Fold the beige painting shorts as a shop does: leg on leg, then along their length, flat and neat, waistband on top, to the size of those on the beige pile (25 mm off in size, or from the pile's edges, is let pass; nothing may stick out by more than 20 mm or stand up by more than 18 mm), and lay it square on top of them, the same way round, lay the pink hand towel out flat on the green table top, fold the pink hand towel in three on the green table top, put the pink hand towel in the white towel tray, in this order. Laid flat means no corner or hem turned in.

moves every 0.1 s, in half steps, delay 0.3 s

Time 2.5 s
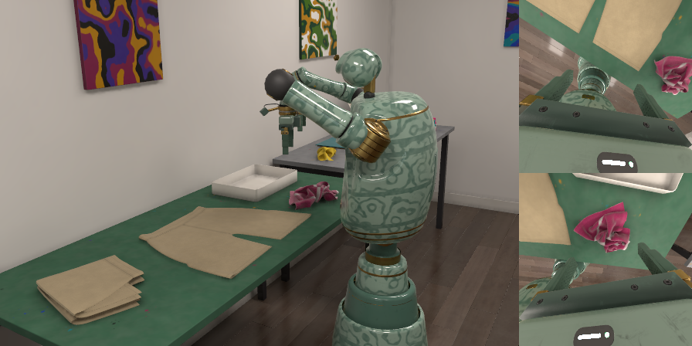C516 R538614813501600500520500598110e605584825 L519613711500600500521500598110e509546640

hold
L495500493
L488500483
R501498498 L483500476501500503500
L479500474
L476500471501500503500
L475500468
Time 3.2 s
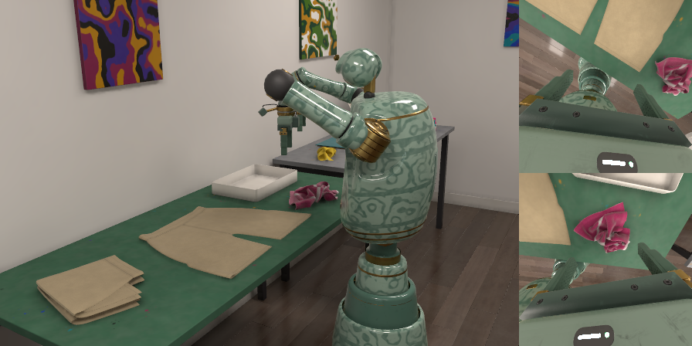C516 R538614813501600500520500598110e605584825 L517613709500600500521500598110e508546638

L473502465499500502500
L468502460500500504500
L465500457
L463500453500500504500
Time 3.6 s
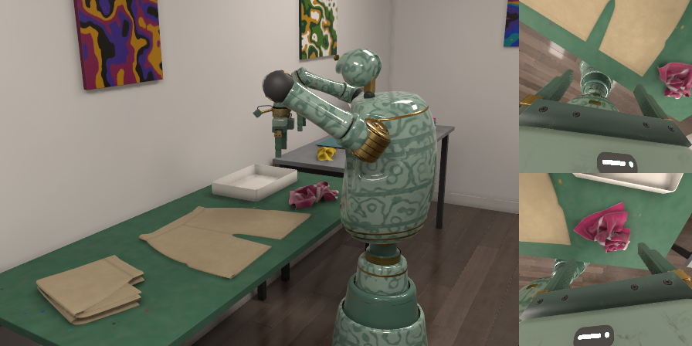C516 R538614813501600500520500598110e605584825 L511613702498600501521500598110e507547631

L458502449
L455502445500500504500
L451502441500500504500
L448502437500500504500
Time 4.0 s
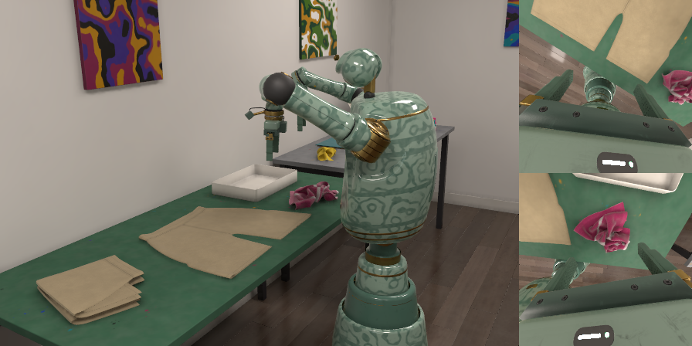C516 R538614813501600500520500598110e605584825 L503614693495600501521500598110e507547621

L447502435501498507500
L445502434501498507500
L445502434499500506500
L445502434499500506500
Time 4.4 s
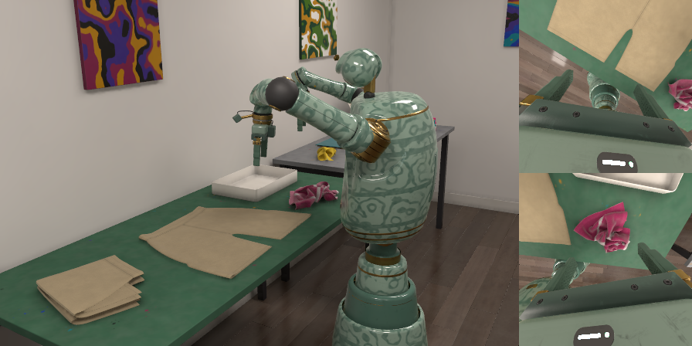C516 R538614813501600500520500598110e605584825 L491615679492600502521500598110e509549609

L445502434502500505500
L447502435502500505500
L448502437499500506500
L451502441499500506500
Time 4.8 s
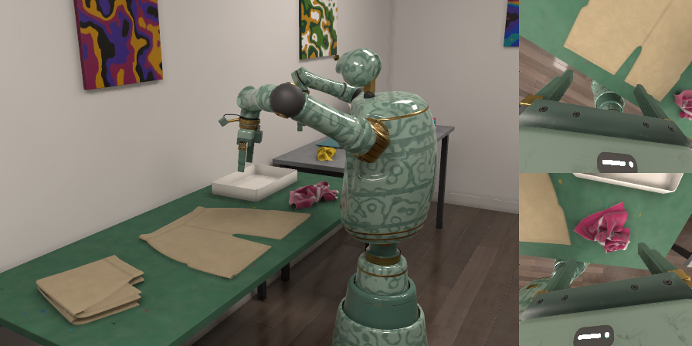C516 R538614813501600500520500598110e605584825 L479615665487599503520500598110e512552597

L453502444
L458502449500498504500
L463502453500498504500e510504485
L465500457500500504500
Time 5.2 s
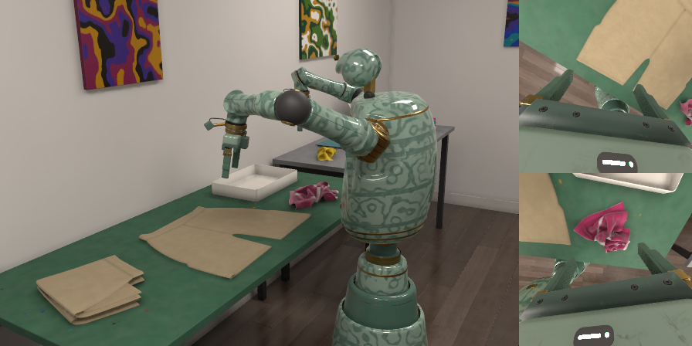C516 R538614813501600500520500598110e605584825 L467616651484599504521500598110e515556588

L467498462500500504500
L470500466
L475502468501500503500
L478502472500500504500
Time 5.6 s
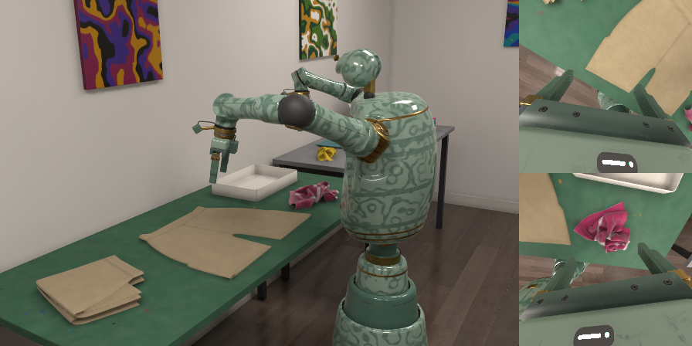C516 R538614813501600500520500598110e604584825 L458616641481598504520500598110e517557584

L479500474
L481500475
L486500482
hold
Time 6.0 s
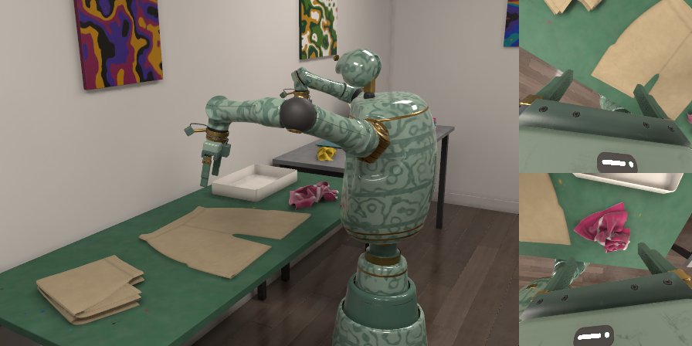C516 R538614813501600500520500598110e604584825 L453616634479598505520500598110e518559582

hold
hold
hold
B500499501
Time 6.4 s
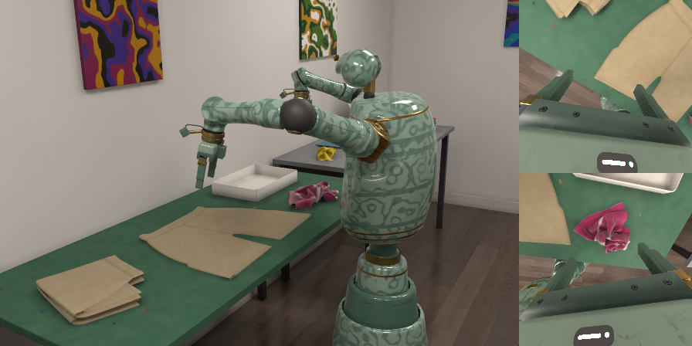C516 R538614813501600500520500598110e604584825 L450617631479598505520500598110e517560582

B499496506
B497489515
B495482525
B494475534
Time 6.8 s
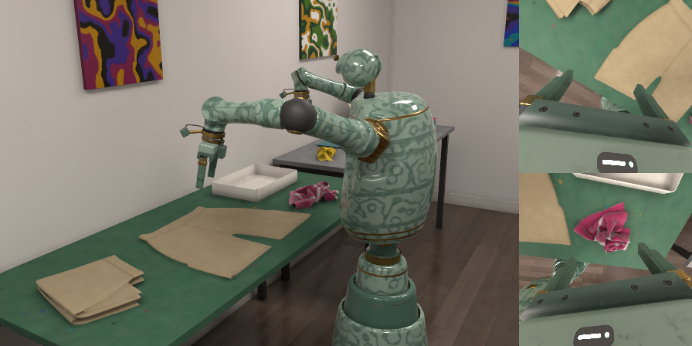C516 R538614813501600500520500598110e604584825 L450617631478598504520500598110e518560582

B493469542
B492463549
B491459555
B490457559
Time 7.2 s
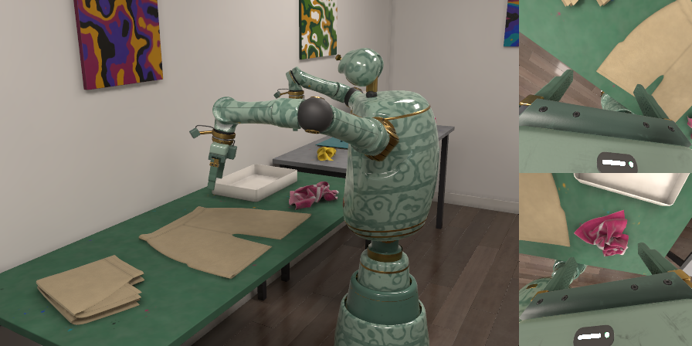C516 R531614815501600500511500599110e598584832 L460617627478598503511500599110e529560583

B490455561
B490454562
B490455561
B490457558
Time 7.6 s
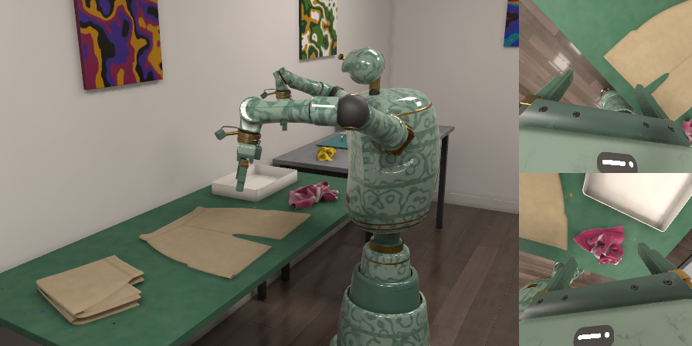C516 R517614819501600500494500600110e580584846 L479616621478598499494500600110e553560589

B491460554
B492464549
B493469542
B494475534
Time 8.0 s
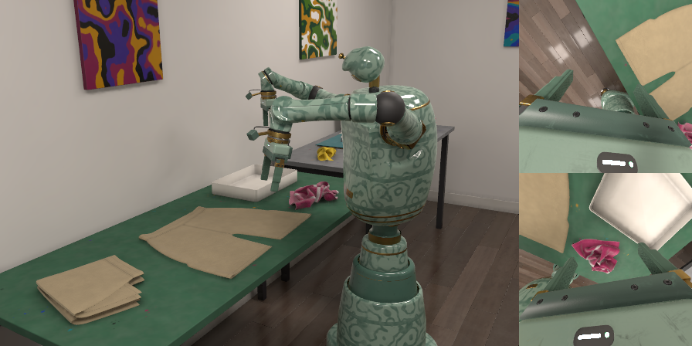C516 R501614820501600500476500597110e558584858 L500616618479598495476500597110e580560601

B496482525
B497489515
hold
hold
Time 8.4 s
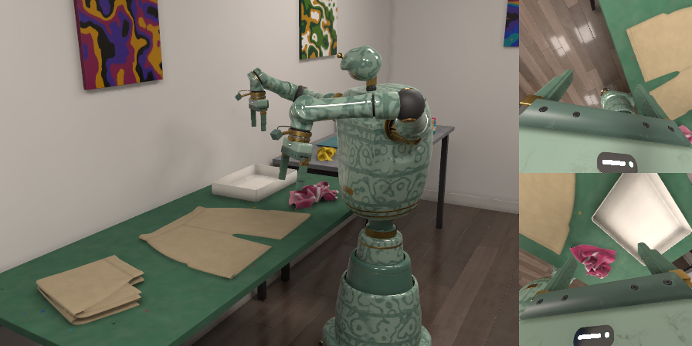C516 R490614819501600500464500593110e541584864 L514616619479598492464500593110e597560612

hold
hold
L500498500499500502500
hold
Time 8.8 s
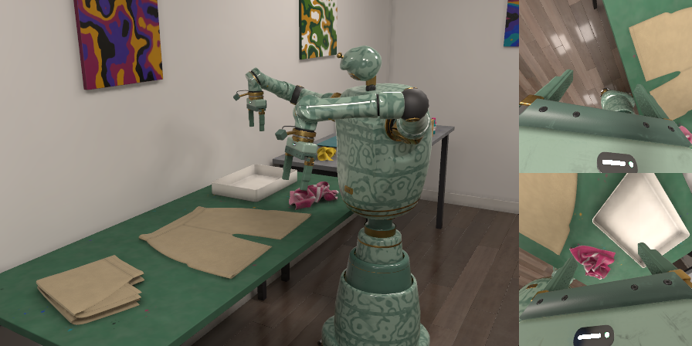C516 R489614818501600500462500593110e537584865 L516617619480598492462500593110e600560615

hold
L502500501
hold
hold
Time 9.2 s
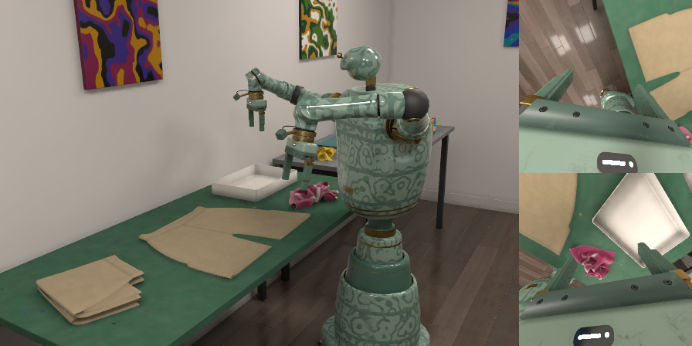C516 R489614818501600500462500593110e537584865 L516616619479597491462500593110e600560615

R493502492499498502500 L499500520500498500500
R483504485498496504497 L497500539500496500500
R479504483496496503500 L495500547500496500500
R480504482496496503500 L496500549500496500496
R480506482498496504500 L495500551500494500500
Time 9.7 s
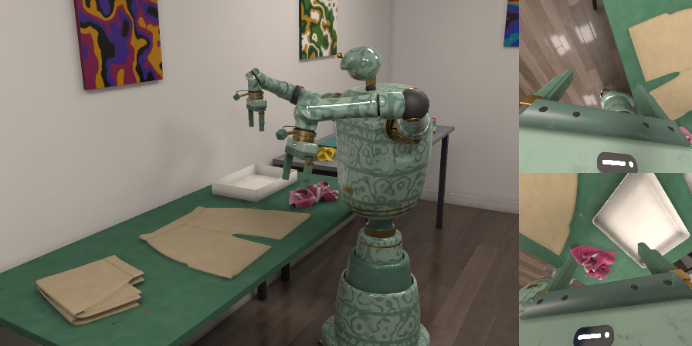C516 R488614818500600500462500592110e537584865 L516617620479597491462500592110e600560615

R480506482498494504497 L497500552500494500496
R479506479496494505500 L496500554503494499500
R477508478496494505500 L496502556503494499500
R474508476496494505500 L497502561500494500500
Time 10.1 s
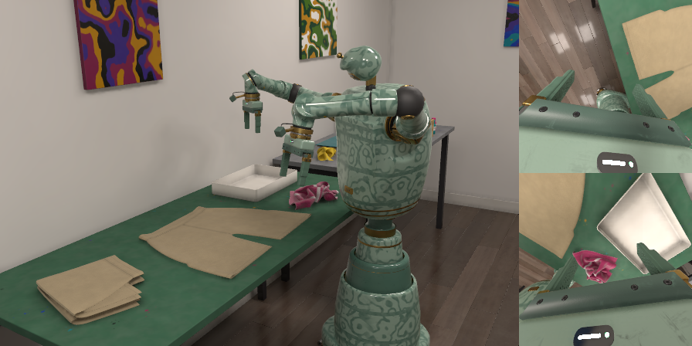C516 R484616814499600498459501591107e534581863 L515617631479597490458500591106e597558617

R474508476496494505496 L498502564500494500496
R472510475496492505500 L497504567500494500500
R470512475495492506497 L498506570502492501497
R468514474495492506500 L498506574502492501500
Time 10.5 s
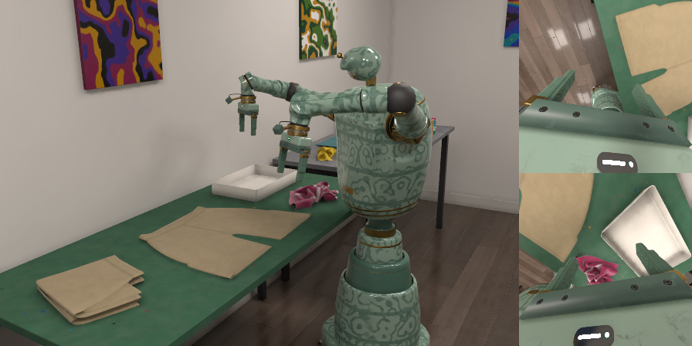C516 R478618809496600495455502589104e530579860 L514617644480597489454500589104e591556620

R469514472495492506497 L499506577500492500497
R467516471494492508500 L500508580500490500500
R466518470494490508497 L500510582503490499497
R464520469494490508500 L502514583503490499500
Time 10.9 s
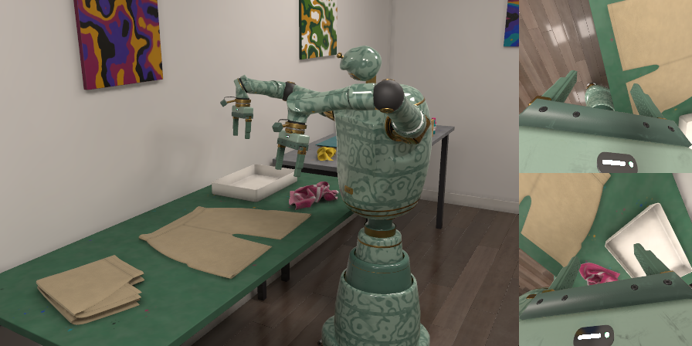C516 R471621803493599492449503586097e526578857 L514619659480597488449500586097e584554625

R464522469494490508496 L501516585500488500497
R464524469494490508500e484498483 L503516586500488500500
R465526472494488508496 L505518587502488501496
R465526472494488508500 L506520585502488501500
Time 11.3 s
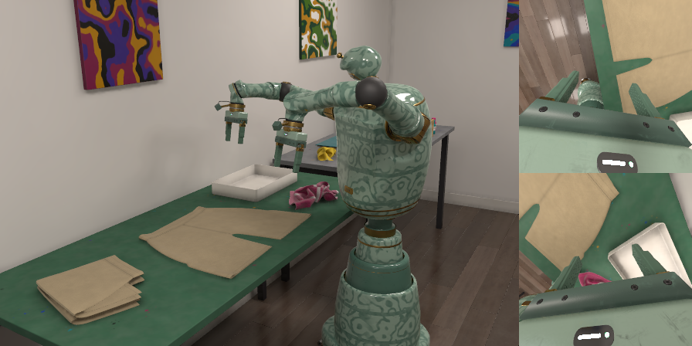C516 R463625796488598487443504582091e522578853 L514621678482598487442500581091e573553633

R465530472491488509497 L505522582500488500497
R465530472491488509500 L506524580500488500500
R467532475493488510496 L508526581502488501496
R469532476493488510500 L509528578503488499500
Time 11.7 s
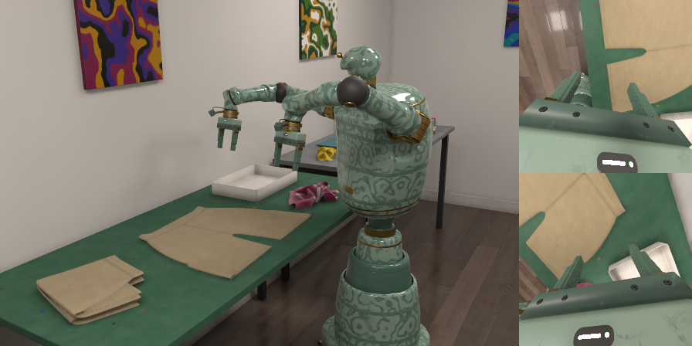C516 R455631790485597482436504576083e517579849 L515626697483598485434500575084e562554646

R470532479491488509496 L511528574503486499496
R471534482492488507500 L511530570502486501500
R472536484494488508496 L510532567500488500497
R476536486493488510500 L510534562500488500500
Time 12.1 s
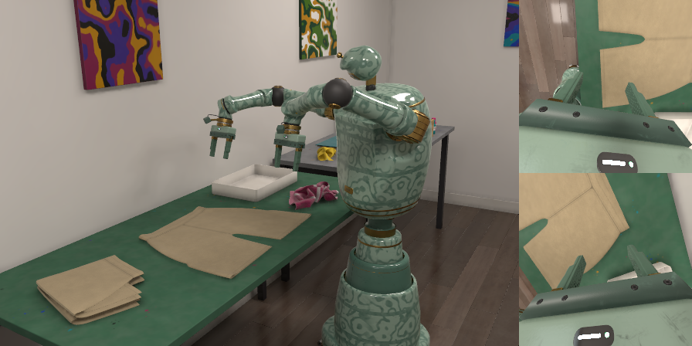C516 R447638784480595474428504570076e513582845 L516632715485598484427500568077e553557660

R478534490491488509497 L510534558502488501497
R479534492493488510500 L510534554502488501500
R482534491494488508496 L510532549500488500496
R485534495494490508500 L510532545500488500500
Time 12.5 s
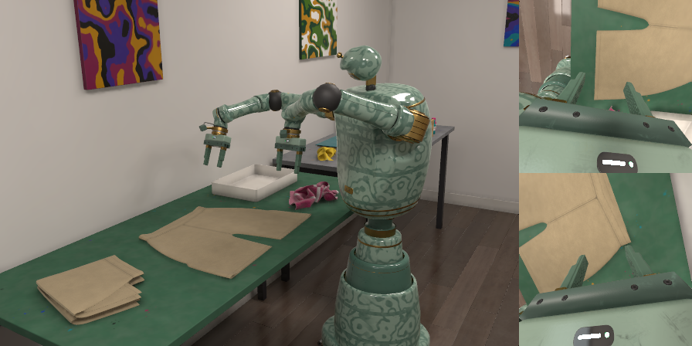C516 R441647780478592467422503562068e511586841 L518639730488598482420501560070e547562674

R486532498494490508500 L510532540502488501500
R487530498496492505500e495512491 L511532536502490501500
R489530499496496503496 L509532533502490501495
R491530500 L507530528500492500500
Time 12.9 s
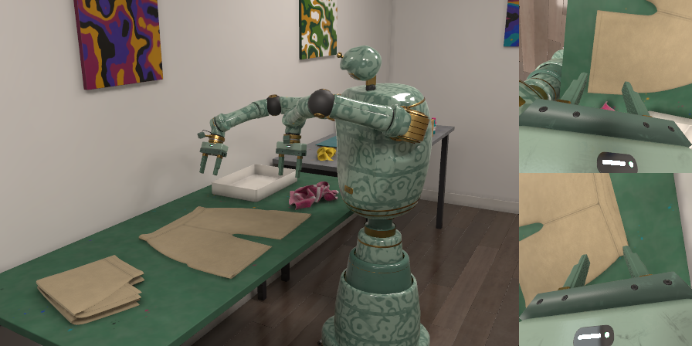C516 R437655779475588460416501555061e509591839 L520647741490598481415501552063e545568685

R492530503 L508532526500496500500e494546517
R492530503 L513536524e490578502
R495532502500500500497 L516540519500500500497e493592497
R495530502 L517542515e499588497
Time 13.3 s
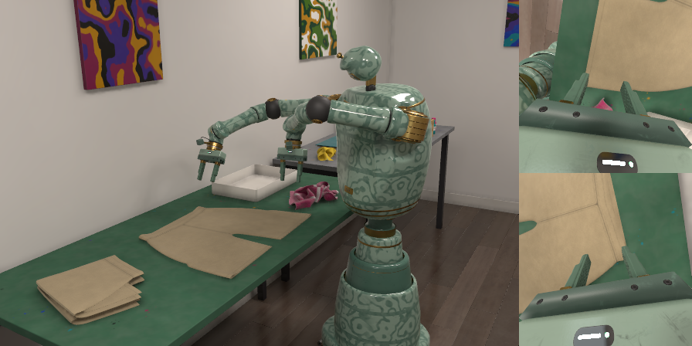C516 R434662778475587457414500551057e508595837 L522654748491598481411501545058e544574693

R496528505 L520542514e504582500
R496524503 L521542512e508574502
R496524503 L520540510499500502497e512566503
R496522503 L517538506e513558506
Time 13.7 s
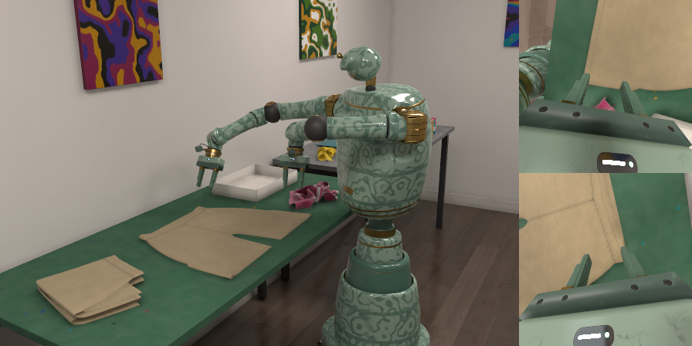C516 R432669779475587457414501551054e507599835 L525663753491598481410501545055e542593693

R498522504500500500497 L517538506e512548503
R498522504 L517536506e512540503
R498520504 L515532505e512534503
R498518504 L515532505e512532503
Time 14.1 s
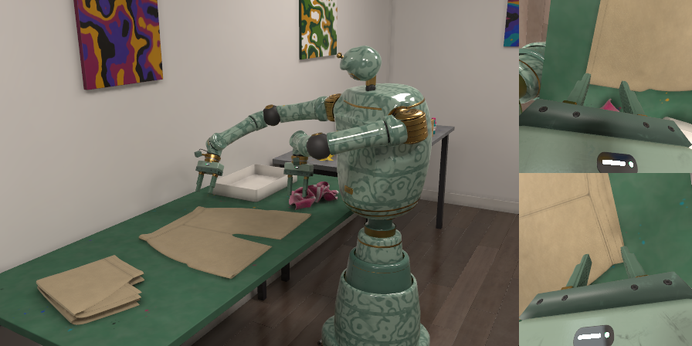C516 R431675780475587457414501551054e506602833 L529672755491598481410500544052e545608694

R500516504 L513530504500502500497e512528503
R501510503 L508516502
L504504502
hold
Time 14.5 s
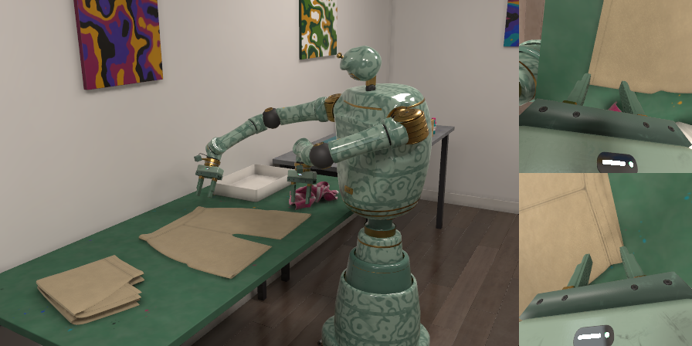C516 R431680781475587457414501551051e506604831 L532679756491598481410500544052e547616695

hold
hold
hold
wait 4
R503504499 L501506498
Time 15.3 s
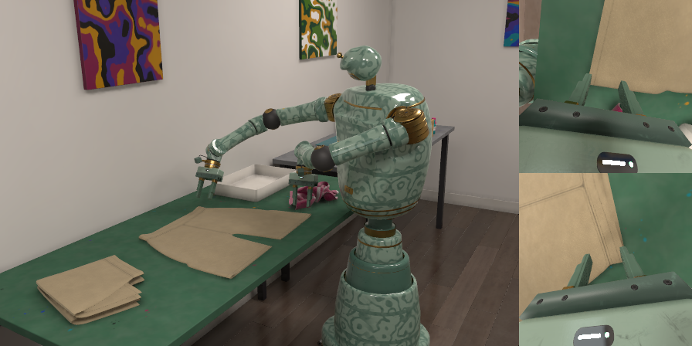C516 R431681781475587457414500551051e506605831 L533682757491598481411500545049e548618696

R502512501 L501514498
R502520501 L501522498
R504526502499500502500 L502528501
R504530502 L502530501
R503530504 L503528499
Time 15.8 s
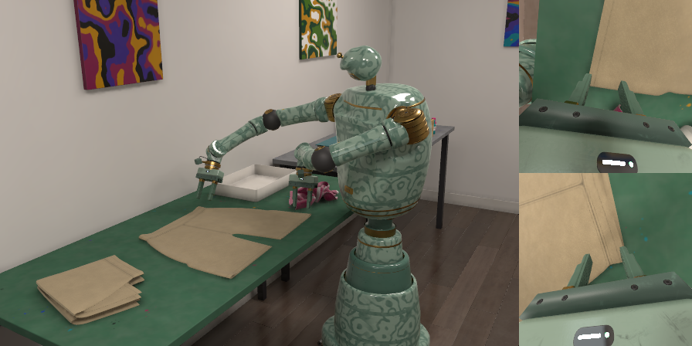C516 R431683781475587457414500551051e506606830 L533684757491598481411500545049e549619696

R502522501 L503522499
R503514499 L501516498
R502506501 L500508500
R502502501
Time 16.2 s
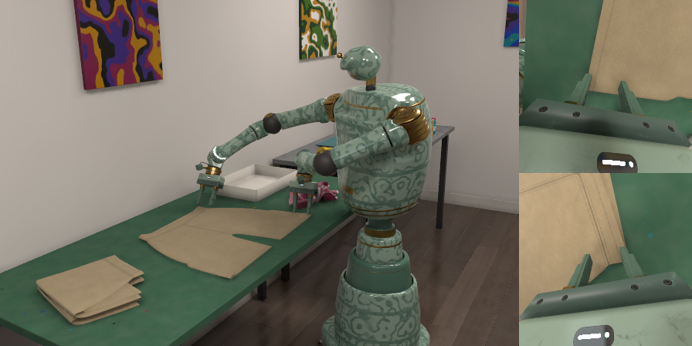C516 R432689782474586457414500551051e506610829 L533690757491598481411500545049e550622696

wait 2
R500500500
R500504500 L502502501
R500506500 L502504501
R500506500
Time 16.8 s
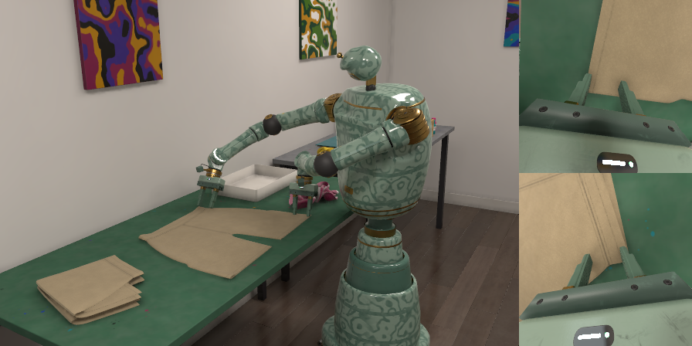C516 R432691782474586457414500551051e507611828 L533692757491598481411500545049e551623697

R500504500
R500504500 L500504500
R501506498500500500497
R501506498
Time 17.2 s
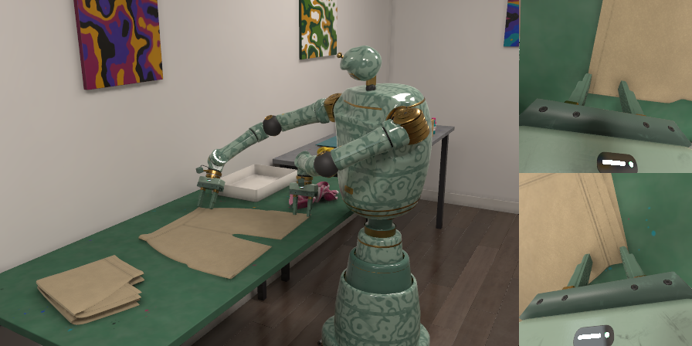C516 R432692782474586457414500551051e506612827 L533692757491598481411500545049e551623697

R502506501
R502506501
hold
R502506501
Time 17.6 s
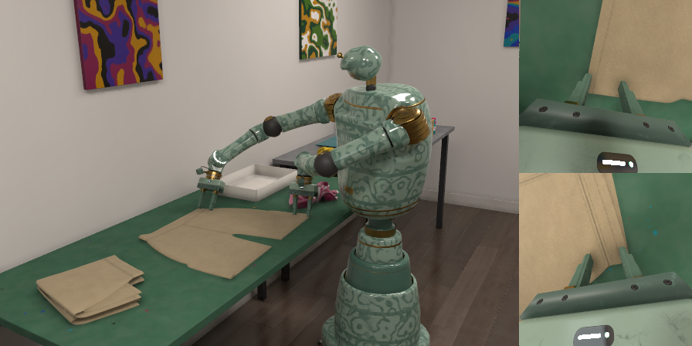C516 R432693781474586457414500551048e506613826 L533692757491598481411500545049e551623697

hold
R502506501501500498503
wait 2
R501506503500500500497
hold
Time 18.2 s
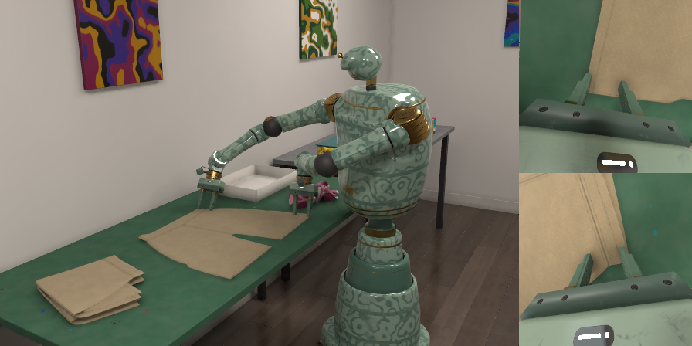C516 R432693781474586457414500551051e507613826 L533692757491598481411500545049e551623697

R502506501
hold
hold
R502506501501500498496 L500504500502500501494
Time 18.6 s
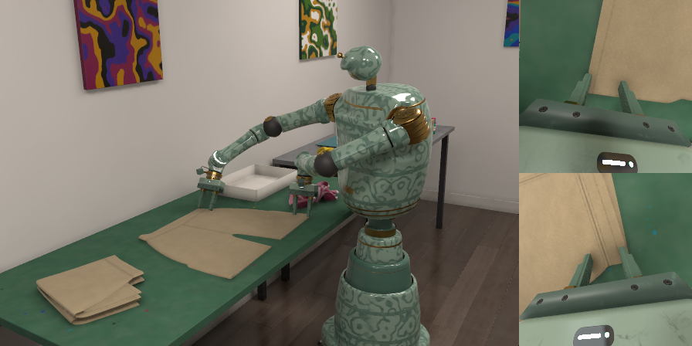C516 R431693782473586456414499551048e507613827 L533692757491598481411500545049e551623697

hold
L501504498
R502508501
R502508501501498498493 L500504500500500500494
R502506501
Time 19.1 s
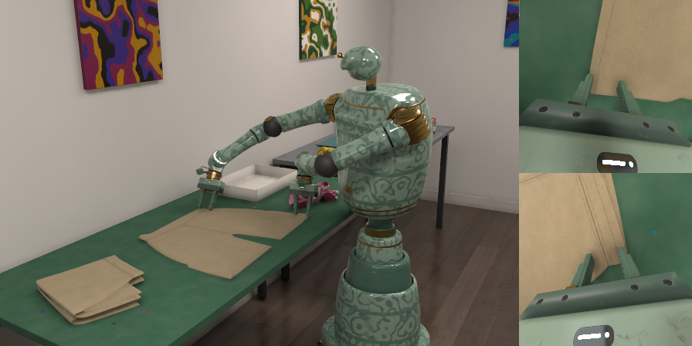C516 R431693782474586457414499551044e507613827 L533692757490598482411499545044e551624696

R502506501501500498500
hold
R502508501501500498494 L500504500500500500494
hold
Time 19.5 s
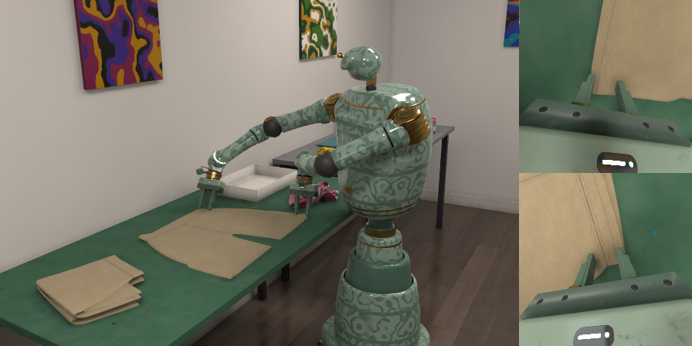C516 R431693782474586457414499550037e507613826 L533692757491598482411500545038e551624696

R504506500
hold
R502508501500500500494 L501506498500500500493
hold
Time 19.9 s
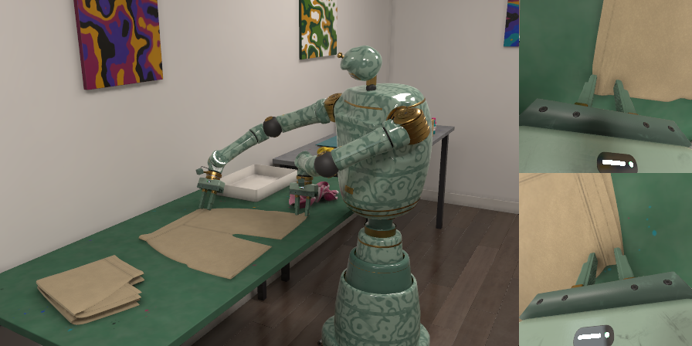C516 R431694782474586457414499551032e506613826 L533692757491598482411500545032e551624697

R502506501 L501504498
hold
R502508501501500498493 L501504498500498500494
hold
R504506502
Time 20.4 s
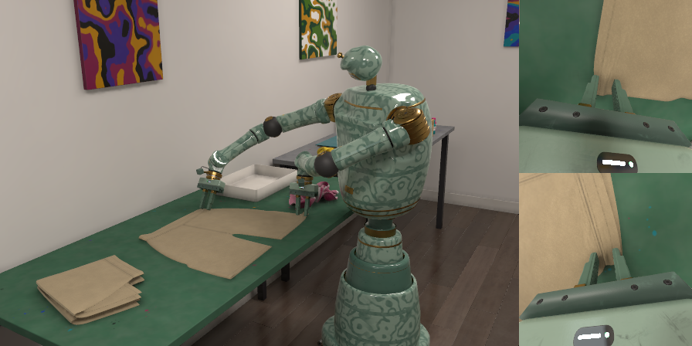C516 R431693782473586457414499551026e507613826 L533692757491598482411500545025e551624696

L498506499
R502508501501500498494 L498504499498500499494
hold
hold
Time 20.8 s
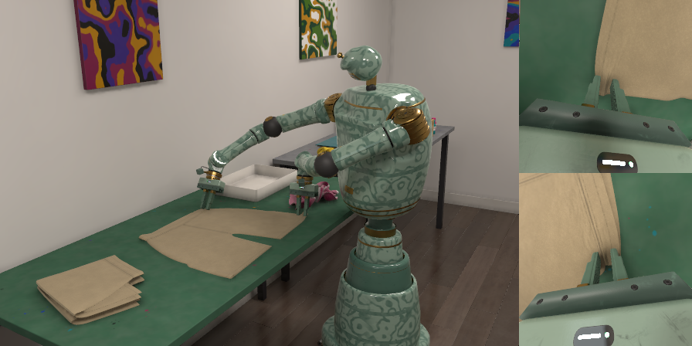C516 R431693782474586457414499551020e507613827 L533692757491598482410499544019e551624696

R502506501 L501506498
R502506501501500498492 L501504498500500500495
R502508501501500498493
L500506500500500500497
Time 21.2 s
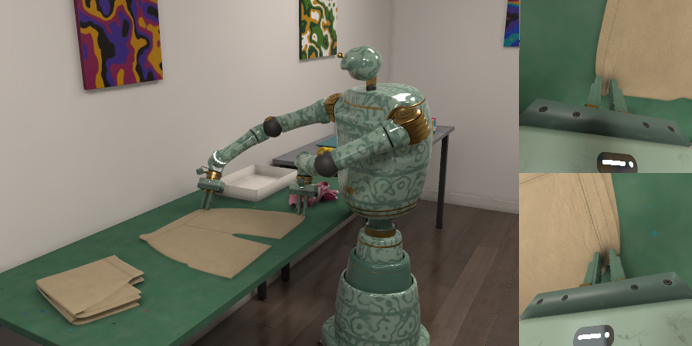C516 R431693781474586457414499551015e507613826 L533692757491598481410500544014e551623697

hold
R501506503 L501504498
hold
hold
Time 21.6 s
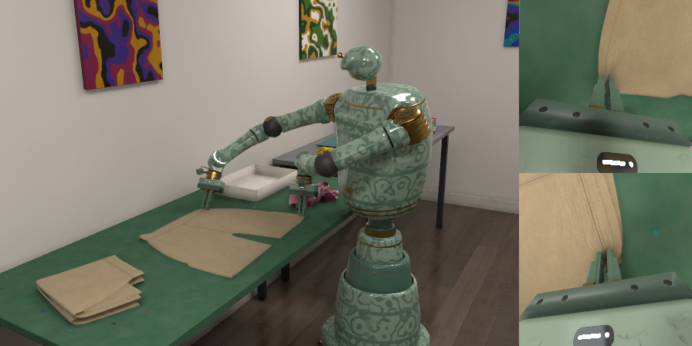C516 R432693781474586457414500551008e507613826 L533692757491598482410500544005e551624697

R501508503 L501506498500500500490
hold
L501504498
hold
hold
R501506503 L501506498
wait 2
